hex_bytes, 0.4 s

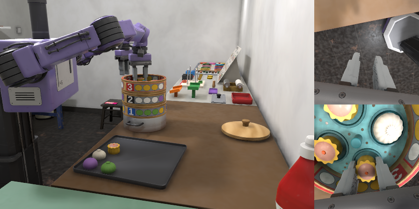R -77 214 1175, 0 100 0, -96 0 -29, 36. L -177 212 1413, 0 100 0, -56 0 -83, 28. Base. Camera 1303, 0 27 96, 100 0 0

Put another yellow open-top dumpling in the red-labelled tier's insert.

7F87FC822800800800785800800800800800800B32800800800
